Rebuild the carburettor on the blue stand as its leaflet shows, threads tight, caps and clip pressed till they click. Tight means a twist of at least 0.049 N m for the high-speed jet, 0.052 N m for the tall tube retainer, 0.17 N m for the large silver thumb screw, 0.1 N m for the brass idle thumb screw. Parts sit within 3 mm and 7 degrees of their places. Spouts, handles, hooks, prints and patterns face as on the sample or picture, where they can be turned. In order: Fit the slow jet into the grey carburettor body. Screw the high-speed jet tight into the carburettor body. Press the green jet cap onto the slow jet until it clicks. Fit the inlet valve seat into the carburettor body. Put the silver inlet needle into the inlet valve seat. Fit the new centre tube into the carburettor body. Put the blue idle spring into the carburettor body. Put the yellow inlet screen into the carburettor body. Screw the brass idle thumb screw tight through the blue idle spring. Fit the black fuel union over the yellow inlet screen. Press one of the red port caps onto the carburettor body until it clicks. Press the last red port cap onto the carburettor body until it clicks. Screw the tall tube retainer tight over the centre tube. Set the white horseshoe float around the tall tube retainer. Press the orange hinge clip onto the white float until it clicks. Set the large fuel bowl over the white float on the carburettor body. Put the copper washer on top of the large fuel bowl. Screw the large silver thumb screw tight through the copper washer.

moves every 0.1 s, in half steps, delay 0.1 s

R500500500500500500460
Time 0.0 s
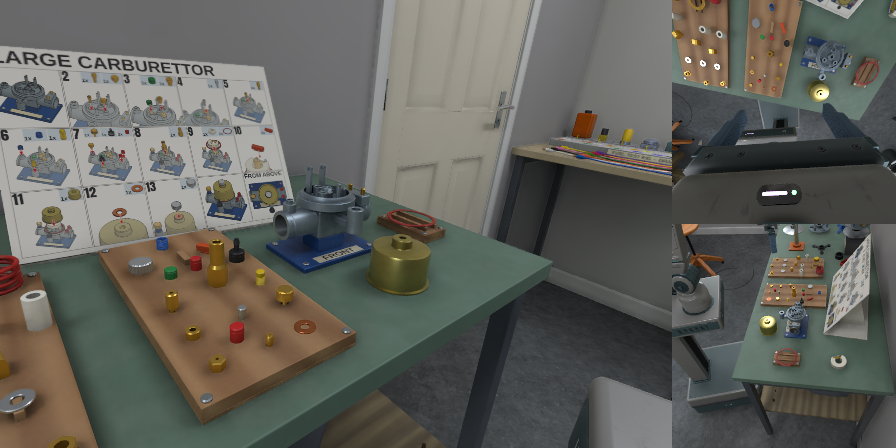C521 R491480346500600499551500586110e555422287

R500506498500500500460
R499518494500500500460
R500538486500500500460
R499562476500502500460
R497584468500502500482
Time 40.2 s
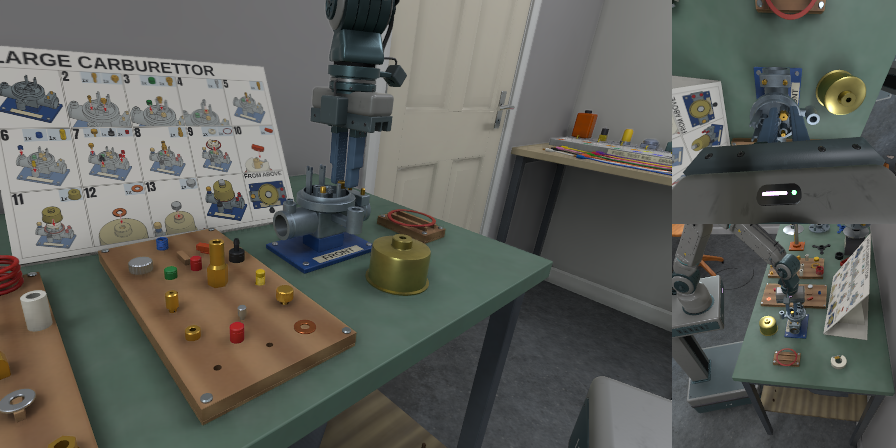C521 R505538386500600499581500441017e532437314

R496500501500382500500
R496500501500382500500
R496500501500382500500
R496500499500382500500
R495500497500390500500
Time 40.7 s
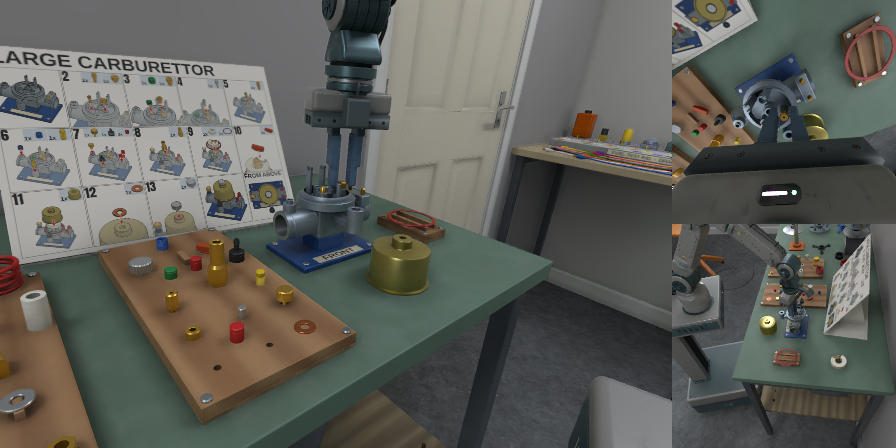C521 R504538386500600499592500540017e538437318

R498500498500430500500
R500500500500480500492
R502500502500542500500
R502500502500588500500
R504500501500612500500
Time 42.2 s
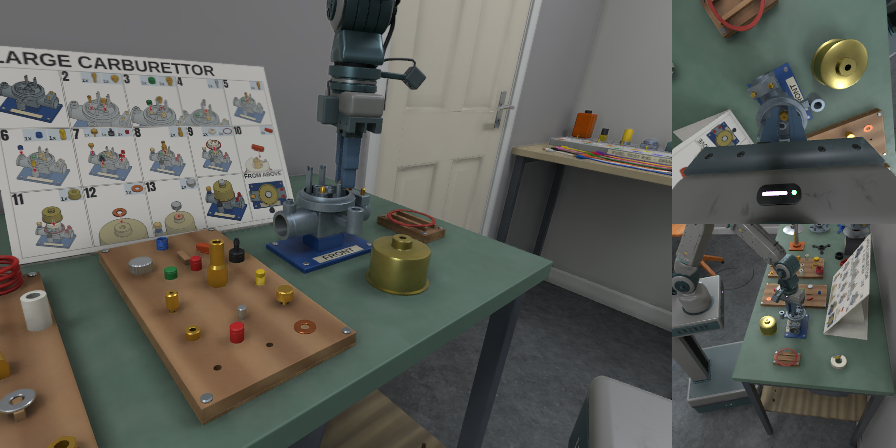C521 R505538386500600499532499405016e529438312

R498500502500410500500
R497498505500386500500
R497500505500382500500
R496500503500382500500
R496500503500382500500
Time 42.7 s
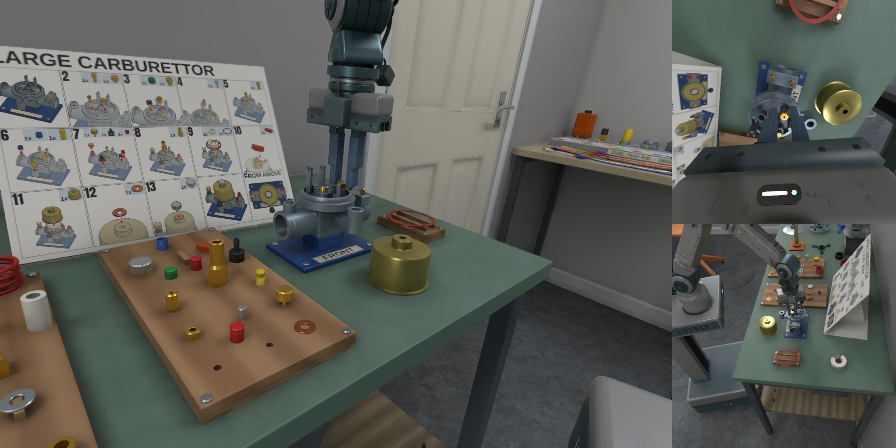C521 R504538386500600499595500468017e535437316

R496498501500382500500
R496500499500382500500
R496500499500382500500
R496500499500390500500
R498500498500430500500
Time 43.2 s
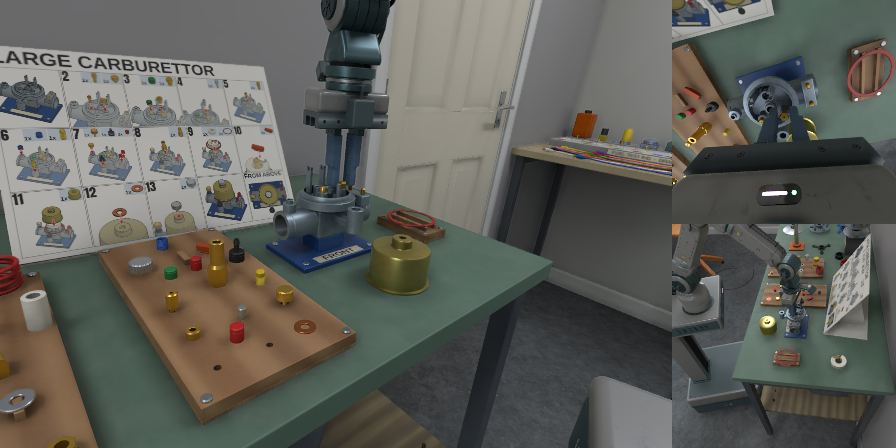C521 R503538386500600499582501558017e539437319

R500500498500472500500
hold
hold
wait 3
R500502500
hold
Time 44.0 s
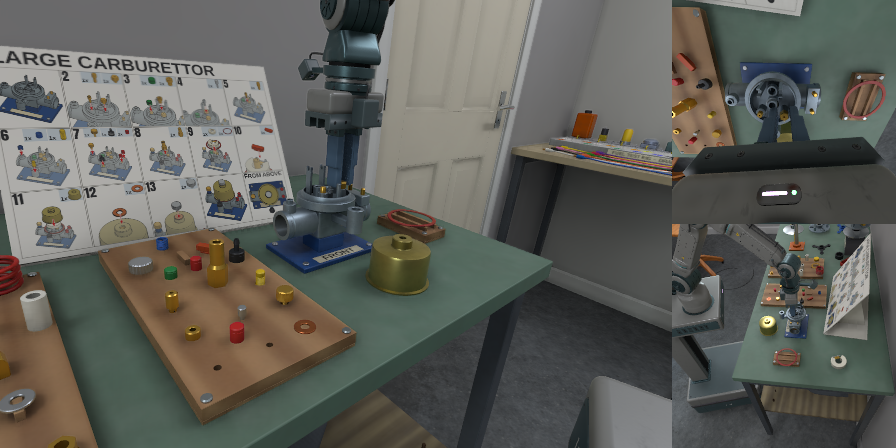C521 R503538386500600499568501574017e541436320

hold
hold
R502500500500546500492
R502500502500592500500
R504500501500616500500
R504500501500612500500
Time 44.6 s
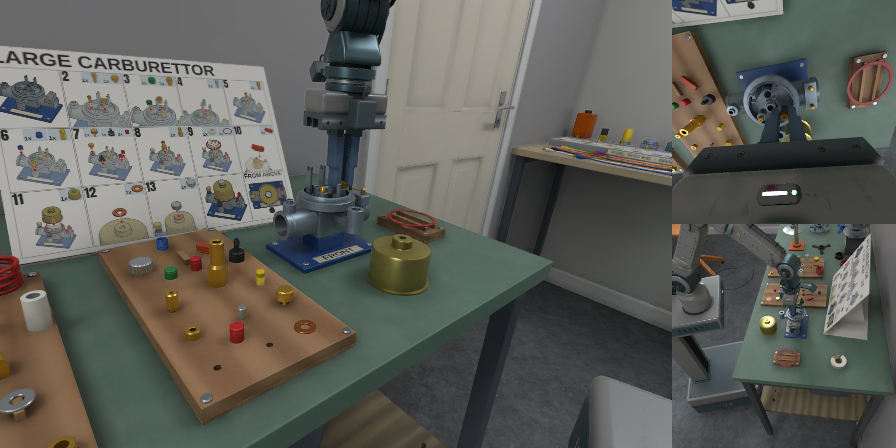C521 R504539386500600499591500541012e538437318

R500500500500490500500
hold
hold
hold
hold
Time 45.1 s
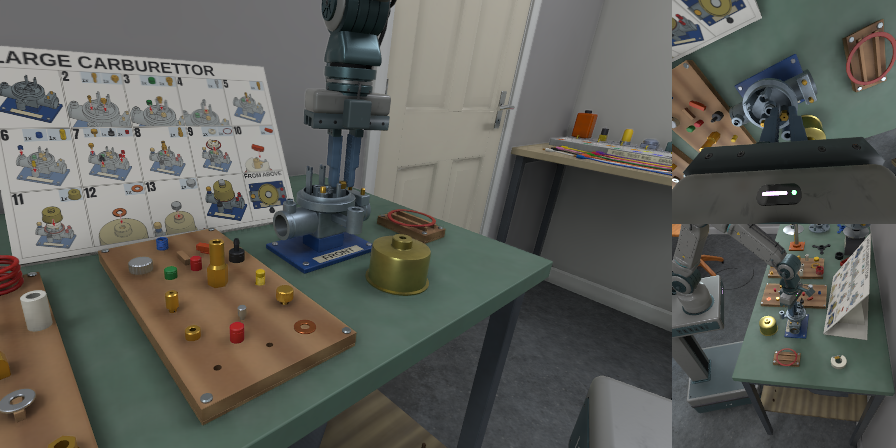C521 R504539386500600499593500535013e538437318

R500500500500532500500
R502500500500558500500
R502500500500546500500
R500500500500518500500
hold
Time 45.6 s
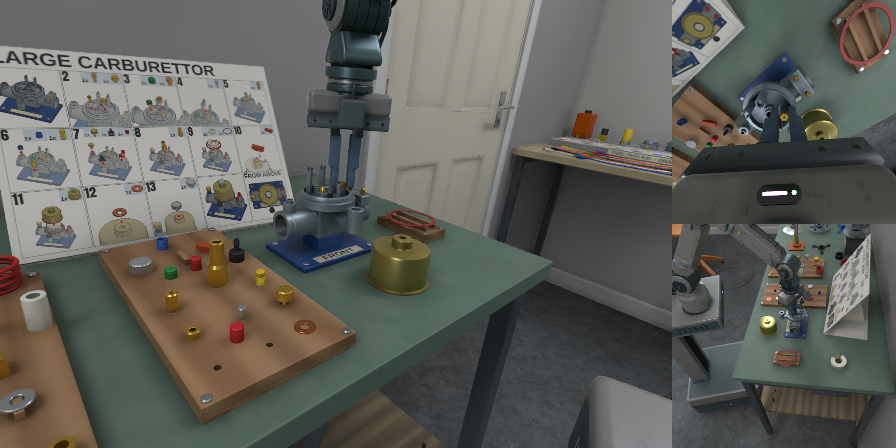C521 R504539386500600499600500510013e537437317

R500500500
hold
hold
R502500500500532500500
R502500500500558500500
R502500500500548500500
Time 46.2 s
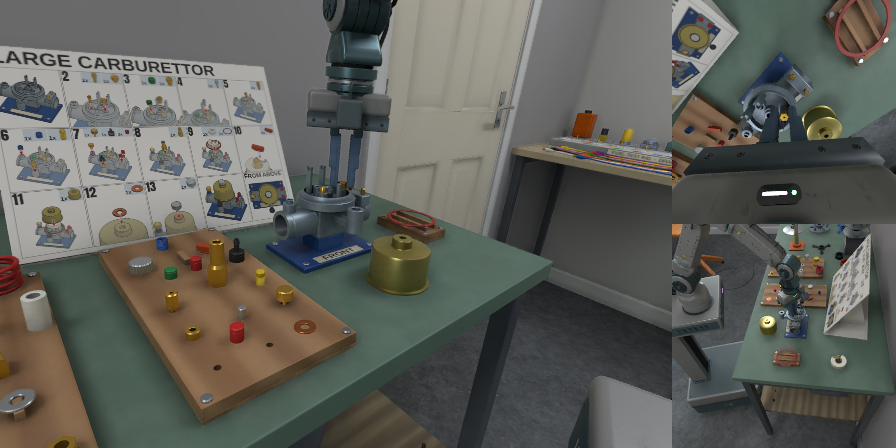C521 R504539386500600499600500495013e536437317

hold
R500500500500504500500
hold
hold
R500500500500500500510
R500500500500500500505
